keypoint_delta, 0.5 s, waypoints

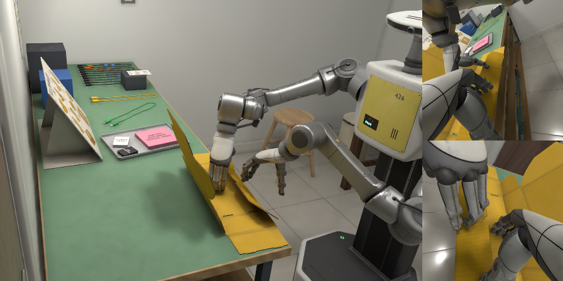R 92 678 1114, 6 96 26, -28 27 -92, 88, tips 10 -3 133, 25 100 135, 7 103 135, -11 101 131. L 217 658 1053, 0 100 0, 80 0 -60, 104, tips 9 10 133, 25 -112 135, 6 -113 135, -11 -113 132. Base. Camera 1510, 3 44 90, 100 -7 0

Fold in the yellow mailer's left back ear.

R499516503497505482508495514t504523501i500500500m500494501r500500500 L507474402497500497502499503t500500500i500500500m500500500r500500500 B500500500
